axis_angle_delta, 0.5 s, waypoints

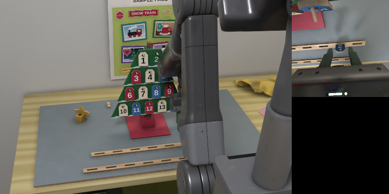R 437 -76 75, -16 0 -99, 0 -100 0, 42. Base. Camera -545 274 838, 83 -17 -53, -19 -98 1

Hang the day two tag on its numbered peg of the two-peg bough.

position: -0.5 0.2 -3.5; rotation: -0.50 -0.86 0.08 0.3
